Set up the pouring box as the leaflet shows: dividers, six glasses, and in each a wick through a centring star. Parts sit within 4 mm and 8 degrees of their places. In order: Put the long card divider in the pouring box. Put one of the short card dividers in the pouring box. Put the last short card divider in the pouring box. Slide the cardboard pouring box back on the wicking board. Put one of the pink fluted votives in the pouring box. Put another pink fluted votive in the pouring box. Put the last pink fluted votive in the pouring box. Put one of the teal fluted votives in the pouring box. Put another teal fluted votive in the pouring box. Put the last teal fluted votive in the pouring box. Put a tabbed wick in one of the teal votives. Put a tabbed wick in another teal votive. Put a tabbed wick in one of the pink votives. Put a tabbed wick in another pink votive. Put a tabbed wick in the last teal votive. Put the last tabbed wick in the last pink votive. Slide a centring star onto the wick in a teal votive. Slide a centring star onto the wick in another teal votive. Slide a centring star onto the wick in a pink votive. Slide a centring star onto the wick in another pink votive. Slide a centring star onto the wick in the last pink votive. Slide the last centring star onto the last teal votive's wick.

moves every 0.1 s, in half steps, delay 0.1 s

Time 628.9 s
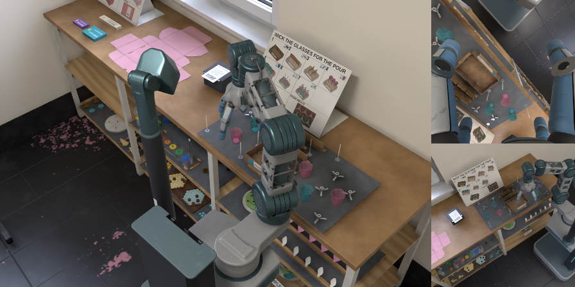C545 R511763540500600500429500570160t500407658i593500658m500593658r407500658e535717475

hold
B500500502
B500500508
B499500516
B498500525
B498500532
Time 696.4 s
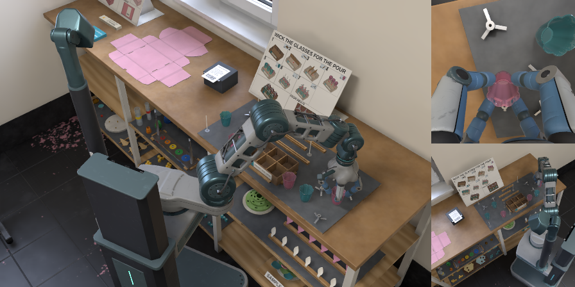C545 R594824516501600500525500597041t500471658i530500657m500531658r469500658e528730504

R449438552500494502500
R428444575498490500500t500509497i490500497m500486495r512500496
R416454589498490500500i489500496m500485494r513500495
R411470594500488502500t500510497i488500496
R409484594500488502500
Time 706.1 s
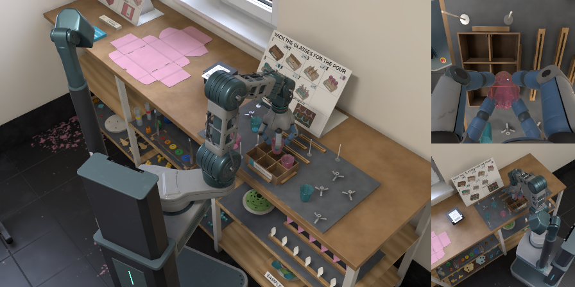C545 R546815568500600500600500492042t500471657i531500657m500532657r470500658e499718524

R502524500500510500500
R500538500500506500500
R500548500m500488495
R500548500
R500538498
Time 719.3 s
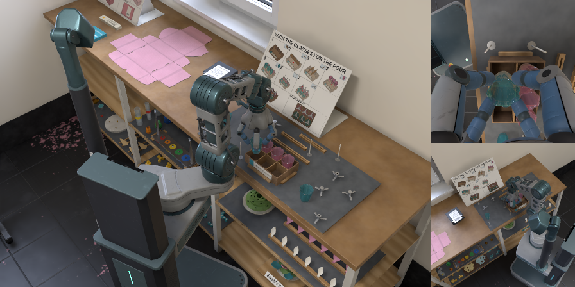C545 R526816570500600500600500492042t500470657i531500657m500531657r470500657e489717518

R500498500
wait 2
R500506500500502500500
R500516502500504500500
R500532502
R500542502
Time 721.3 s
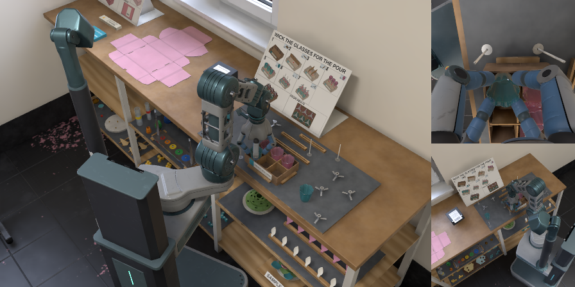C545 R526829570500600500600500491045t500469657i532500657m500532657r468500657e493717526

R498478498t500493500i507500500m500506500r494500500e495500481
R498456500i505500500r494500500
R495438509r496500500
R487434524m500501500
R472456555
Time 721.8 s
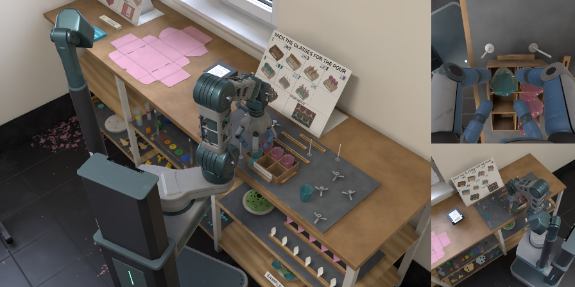C545 R525817572500600500600500491057t500462657i538500657m500538658r462500658e489717520

R456482585500498500500
R443500609
R439504618500498500500
R437510619500496500500
R435518619
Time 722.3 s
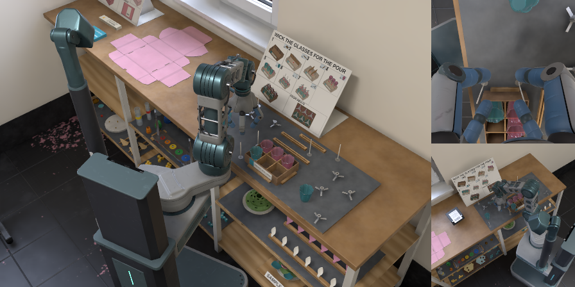C545 R511816599500600499600500492057t500462657i538500657m500538658r462500658e489717539

R436522617502496500500
R441522608
R455518581
R471512553502498502500
R489504524
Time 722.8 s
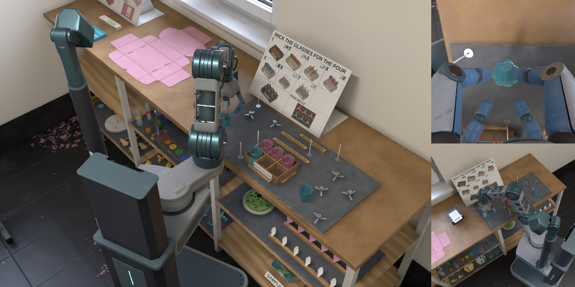C545 R498821623500600499600500494057t500462657i538500657m500538658r462500658e486721561

hold
R502500500
R500500500
hold
R500504500
R500512502
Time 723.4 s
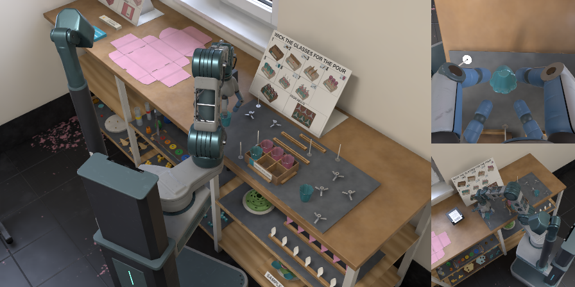C545 R498821624500600500600500495057t500462657i538500657m500538658r462500658e486721562

R500524502
R500536502
R500536500
R500528498
R500514498
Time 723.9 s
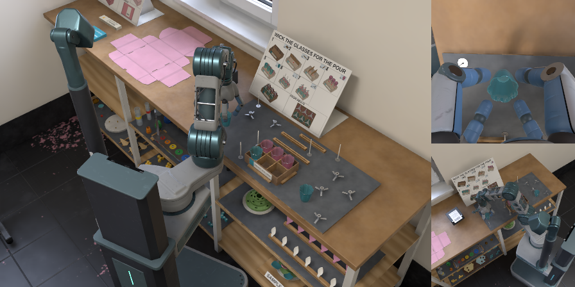C545 R498828625500600500600500495057t500462657i538500657m500538658r462500658e487723566

hold
hold
hold
Rt500505500i495500500m500495500r505500500
hold
Rt500505500i495500500m500495500r505500500
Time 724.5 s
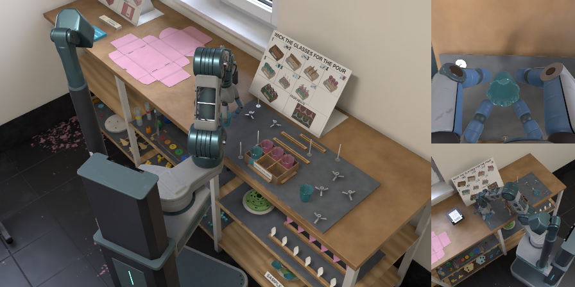C545 R498829624500600500600500495050t500465657i535500657m500535658r465500658e487723566

Rt500505500i495500500m500495500r505500500
Rt500505500i495500500m500495500r505500500
Rt500501500i495500500m500499500r502500500
Rt500503498i496500498m500495498r504500498
Rt500506497i492500496m500490496r509500496
Rt500509497i488500495m500486495r513500495
Rt500508497
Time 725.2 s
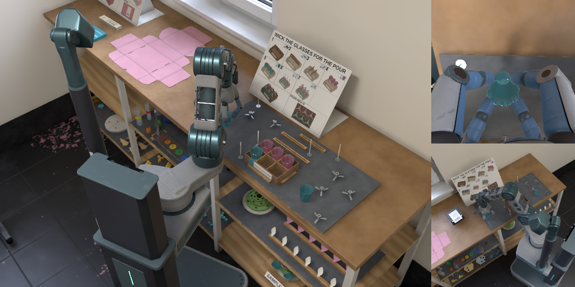C545 R498829625500600500600500495043t500469657i531500657m500532657r469500657e487723566

R500498500
R500492502e505502493
R502482500t500507498
R505470493
R515460476
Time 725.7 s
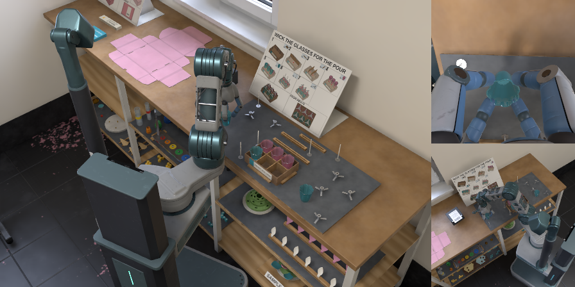C545 R498827624500600500600500495042t500470657i531500657m500531657r469500657e487723564

R531452447500502500500
R549448418
R559448396
R566454387
R570464383
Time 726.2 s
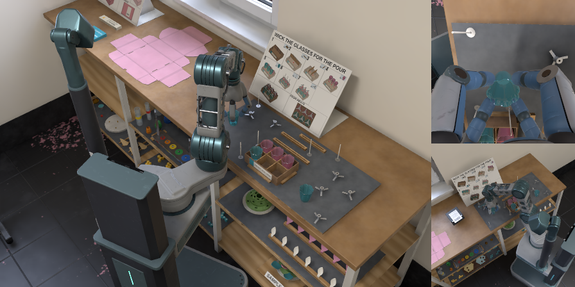C545 R509814606500600501600500494042t500470657i531500657m500531657r469500657e489718540

R570476383498502500500
R568488383
R568494383498502500500e502498421
R568498383
R561502396
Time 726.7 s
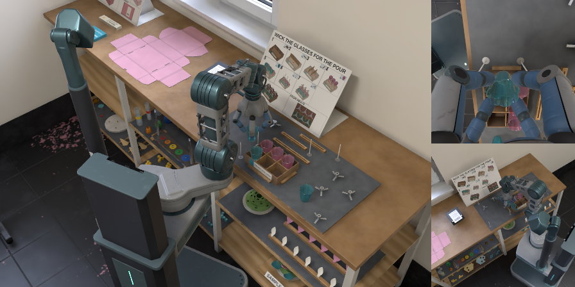C545 R526810575500600501600500493042t500470657i531500657m500531657r469500657e489717517

R547510420498502498500
R529518449
R515530476
R505528493500500500500
hold
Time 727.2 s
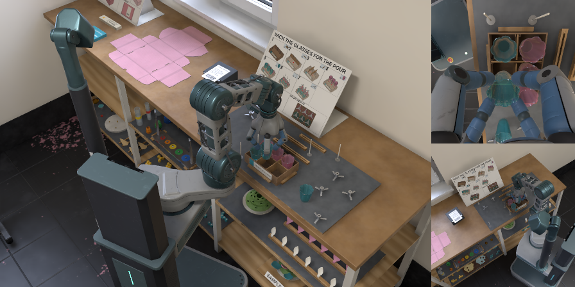C545 R535814559500600500600500492042t500470657i531500657m500531657r469500657e490717514

hold
hold
R500508502500498500500
R500516500
R500530500500498500500
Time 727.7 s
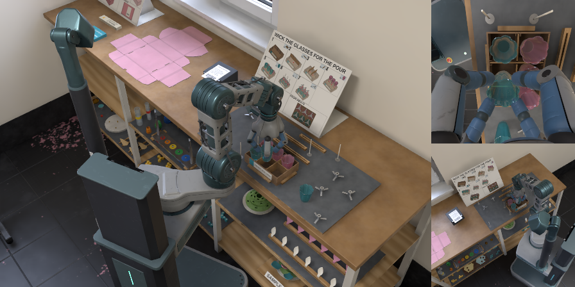C545 R535816559500600500600500493042t500470657i531500657m500531657r469500657e490717514

R500542500
R500546500
R500540500
R500528500
R500518500
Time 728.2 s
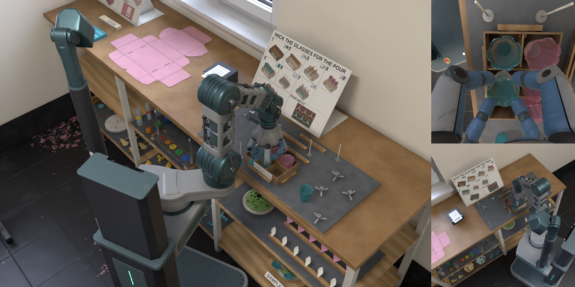C545 R535827559500600500600500493042t500470657i531500657m500531657r469500657e495717519

R500508500
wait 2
R500502500t500505498i492500497m500490496r509500497
Rt500502499i497500499m500497499r503500499
Rt500499500i501500500m500501500r499500500
R500496500t500497500i503500500m500503500r497500500
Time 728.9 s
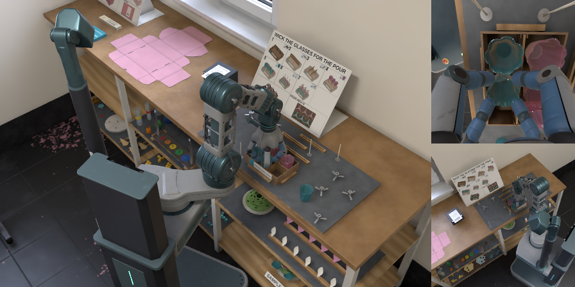C545 R535828559500600500600500493044t500469657i531500657m500532657r468500657e496717520

R498480500t500495500i505500500m500505500r495500500
R500462498500498500500t500494500i506500500m500506500r494500500
R508462489500492500500i504500500m500504500r496500500
R521474477500482500500
R538486456500464500500
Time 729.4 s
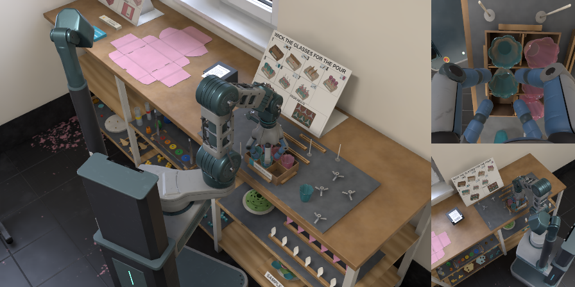C545 R536822558500600501600500498057t500462657i538500657m500538658r462500657e493717515

R553496438500448500500
R566500424498438500500
R571500419498432500500
R571500417500430500500
R569500417500432498500
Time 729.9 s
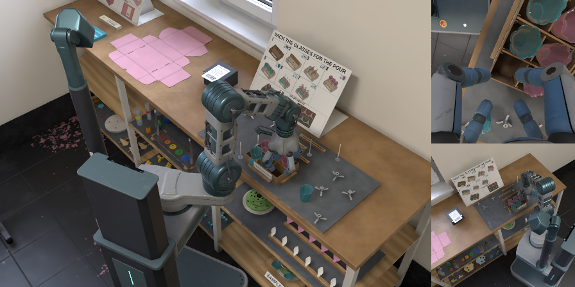C545 R552821540499600500588500547057t500462657i538500657m500538658r462500657e500718508

R567500423500434498500
R560500430500440498500
R545500447500456498500
R528500468500472498500
R514498486498486498500
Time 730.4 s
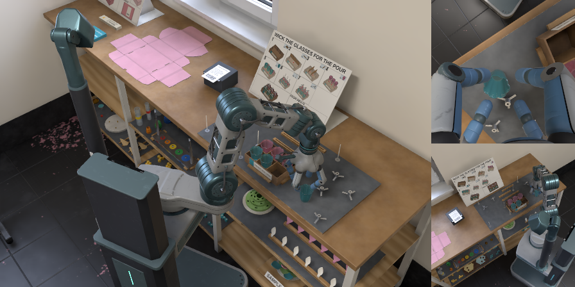C545 R566821522500600501554499584057t500462657i538500657m500538658r462500657e507720503

hold
R500500500
hold
hold
R500506502
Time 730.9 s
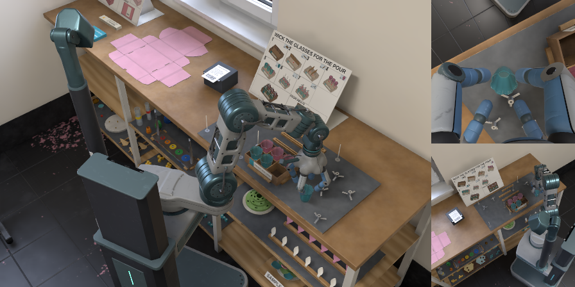C545 R567821521500600500551500586057t500462657i538500657m500538658r462500657e507720503

R498514502
R498528502
R500538502e520510499
R500534500
R500522500
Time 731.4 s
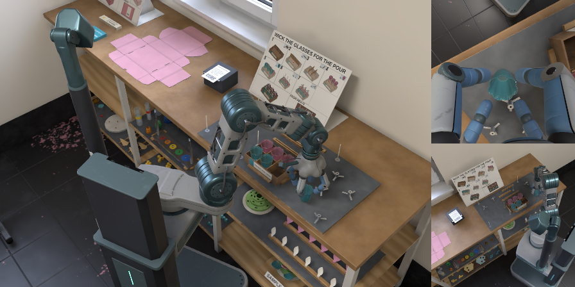C545 R567827521500600500551500586057t500462657i538500657m500538658r462500657e511721503

R498510500
hold
hold
R500500500
hold
Rt500504500i496500500m500495500r505500500
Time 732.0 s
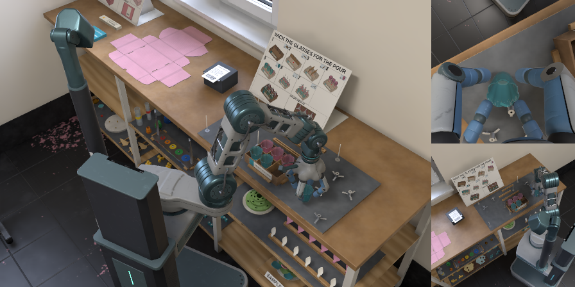C545 R567829521500600500551500586057t500462657i538500657m500538658r462500657e512722503

hold
Rt500504500i496500500m500495500
Rt500504500i496500500m500495500r505500500
Rt500504500i496500500m500495500r505500500
Rt500504500i496500500m500495500r505500500
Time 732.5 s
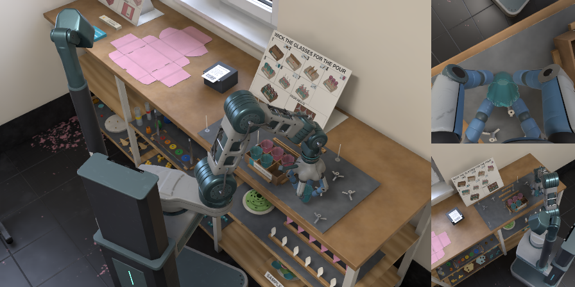C545 R567829521500600500551500586044t500468657i532500657m500532658r468500657e512722503

Rt500499500i496500500m500499500r499500500
Rt500502499i497500499m500496498r504500498
Rt500505498i493500497m500491496r509500496
Rt500508497i489500496m500486495r514500495
R500492500i489500496
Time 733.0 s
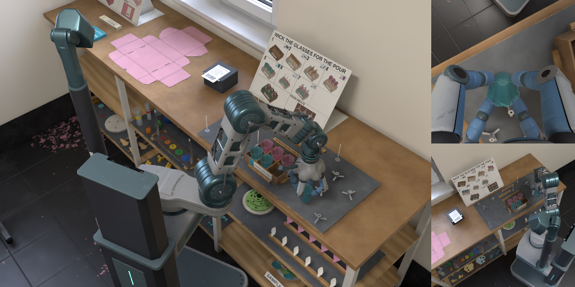C545 R567829521500600500551500586041t500469657i530500657m500530657r470500657e512722503

R500478500m500488496
R493458507500496500500
R483440521500490500500
R462440546500478500500
R438456572500466500500
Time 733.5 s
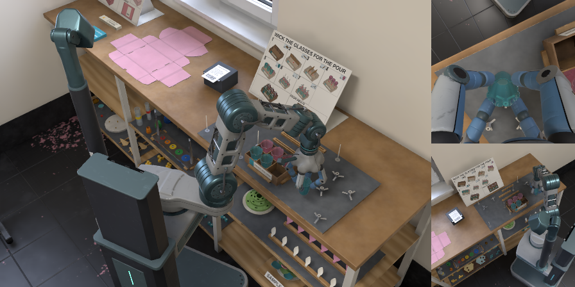C545 R563818526501600500544500590041t500470657i530500657m500530657r470500657e504719503

R422476590500458502500
R419492595500454502500
R431498581500460502500
R450500558500472500500
R470500533500484502500
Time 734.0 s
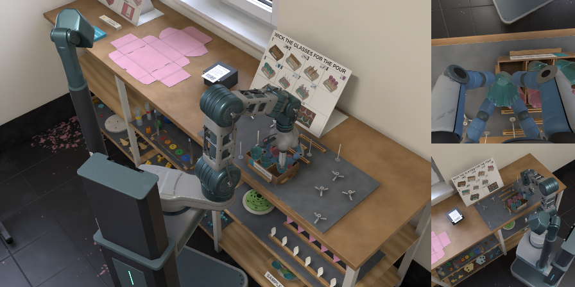C545 R546815547501600500511500599041t500470657i530500657m500530657r470500657e495717506

R490500512500494502500
hold
R500500500
hold
R500502500
R500508500
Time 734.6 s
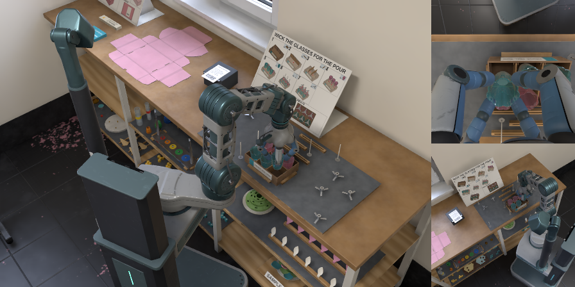C545 R544815549500600500508500600041t500470657i530500657m500530657r470500657e495717507

R500518498500502500500
R500534500
R500546500
R500546500
R500538500
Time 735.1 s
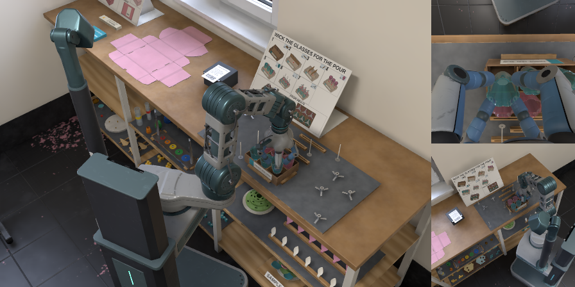C545 R544823549500600500509500600041t500470657i530500657m500530657r470500657e499718510

R500526500
R500516500
hold
hold
hold
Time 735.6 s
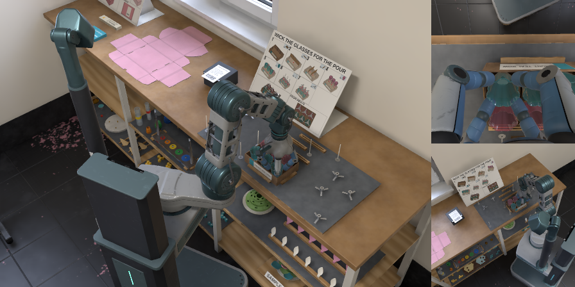C545 R544829549500600500509500600041t500470657i530500657m500530657r470500657e501718512

hold
R500502500t500503499i494500498m500494498r506500498
Rt500501500i499500500m500499500r500500499
Rt500498500i502500500m500502500r498500500
R500496500t500496500i505500500m500504500r496500500
R500478498t500494500i506500500m500507500r494500500
R498458500t500495500i505500500
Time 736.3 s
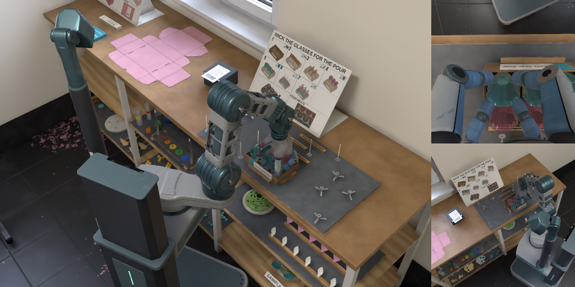C545 R544828549500600500509500600047t500466657i534500657m500533658r467500657e500718511

R487446510
R475444522
R452464542t500500501
R430486559e484498500
R414500571
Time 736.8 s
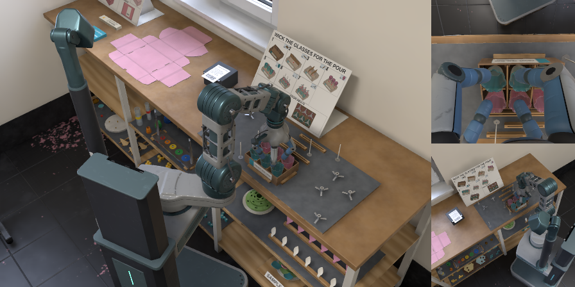C545 R537816555500600500509500600056t500462657i537500657m500538658r462500657e493717508

R410500574
R412500572
R419500567
R440500547
R462500532
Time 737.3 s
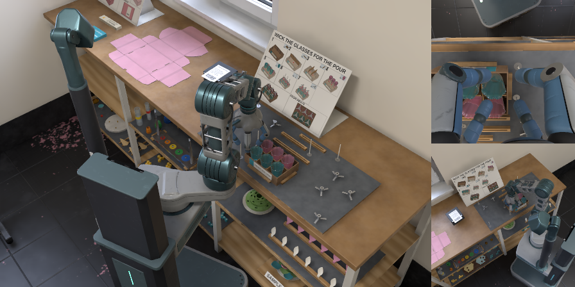C545 R515816573501600500509500600056t500462658i537500657m500538658r462500657e491717514

R482500515
hold
hold
hold
hold
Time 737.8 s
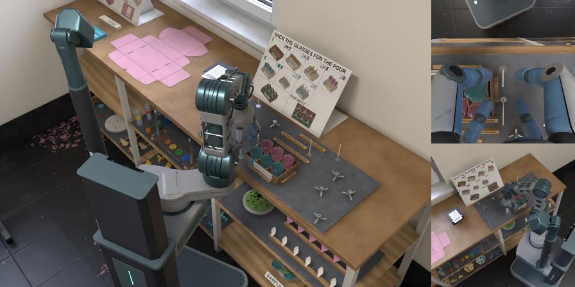C545 R511816576500600500509500600056t500462658i537500657m500538658r462500657e491717516

R500504500t500507500i495500501m500493500r505500501
R500510500t500513500i489500501m500487500r511500501
R500522500t500513500i488500500m500487500r511500500
R500530500i487500500m500488500r513500500
R500530500t500506500i493500500m500494500r506500500
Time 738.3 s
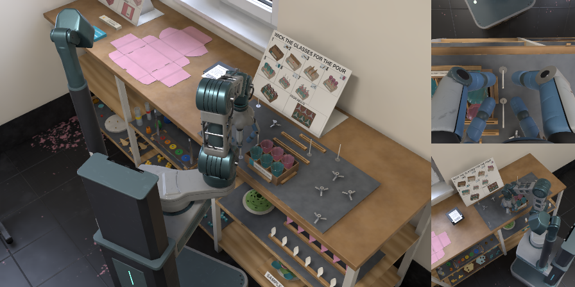C545 R511820576500600500509500600032t500475658i527500658m500526658r472500658e492717518

R500526500i495500500m500496500r506500500
R500518500t500504499i495500498m500495498r504500498
R500512500t500501500i499500500m500499500r502500500
hold
Rt500499500i501500500
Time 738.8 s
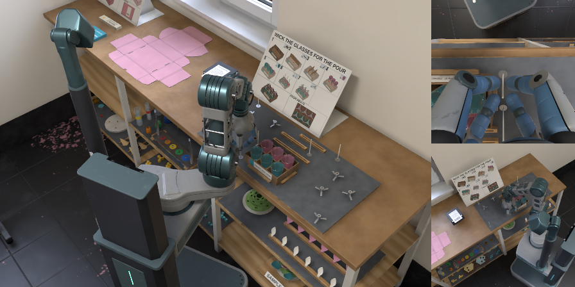C545 R511825576500600500509500600020t500480658i520500657m500520657r480500657e493717521

hold
hold
Rt500505500i495500500m500494500r506500500
hold
Rt500505500m500494500r506500500
Rt500505500i495500500m500494500r506500500
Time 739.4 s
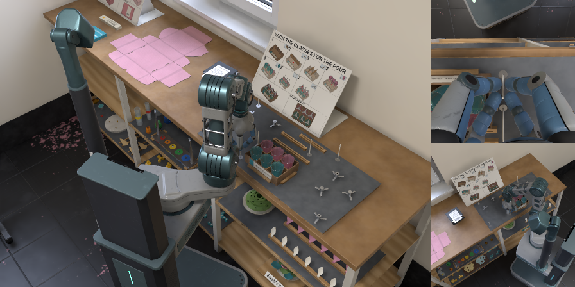C545 R511825576500600500509500600011t500484658i516500657m500515658r485500658e493717521

Rt500505500i495500500m500494500r506500500
Rt500505500i495500500m500494500r506500500
Rt500506500i495500500m500494499r507500499
Rt500506500i494500500m500494499
Rt500506499i493500499
